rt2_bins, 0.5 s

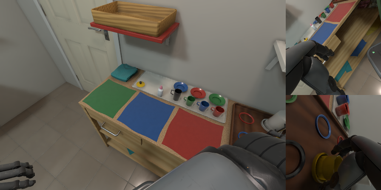R 4 -674 46, 4 -51 -86, 100 7 0, 76, tips 20 1 124, 28 94 125, 6 94 125, -14 43 57. L 311 280 183, 1 0 -100, -17 99 0, 96, tips 17 13 122, 29 -106 123, 6 -107 125, -18 -107 121. Base. Head -28 48. Camera 119 -37 605, 59 -31 -74, -47 -88 0

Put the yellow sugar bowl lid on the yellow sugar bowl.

0 130 130 149 127 126 128 53 128 128 128 128 128 128 128 128 128 128 128 128 128 128 128 128 128 128 0 128 128 128 128 128 128 128 128 128 128 128 128 128 128 128 128 128
